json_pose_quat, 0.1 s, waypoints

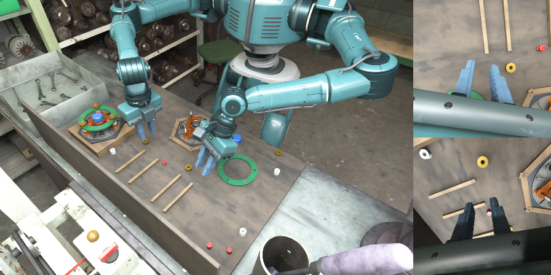R 550 -126 108, 0 0 -100, -96 27 0, 25. L 558 75 83, 37 -19 -91, -45 -89 0, 24. Base. Camera 932 313 650, -60 -36 -71, -52 86 0
{"right": {"position": [0.550, -0.126, 0.108], "rotation": [0.002, 0.606, -0.796, 0.000], "gripper": 0.025}, "left": {"position": [0.558, 0.075, 0.083], "rotation": [0.049, 0.951, -0.227, 0.205], "gripper": 0.024}, "base": [0.000, 0.000, 0.000]}

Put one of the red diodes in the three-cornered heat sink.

{"right": {"position": [0.558, -0.086, 0.081], "rotation": [0.004, 0.612, -0.791, 0.000]}, "left": {"position": [0.600, 0.109, 0.079], "rotation": [0.039, 0.959, -0.173, 0.223]}}
